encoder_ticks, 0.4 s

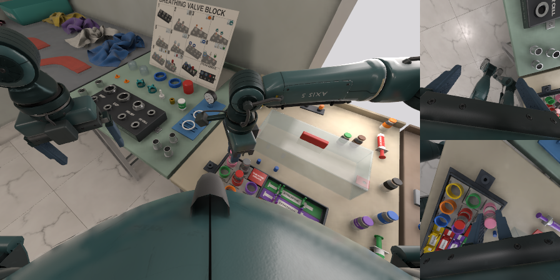R joints 91 29 -100 116 -94 81 -13, 368 -65 916, 1 1 -100, 98 17 1, 23. L joints 100 72 -92 133 97 -94 85, 325 269 998, -1 1 -100, 41 -91 -1, 110. Torso joints 395. Base. Head 0 52. Camera 104 0 1316, 62 0 -79, 0 -100 0
3079,2376,916,3364,981,2971,1900,23,3181,2871,997,3557,3152,984,3010,110,395,0,0,2048,2048,2640

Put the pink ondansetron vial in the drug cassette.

3071,2374,902,3360,966,2958,1901,18,3181,2871,997,3557,3152,984,3010,110,395,0,0,2048,2048,2638
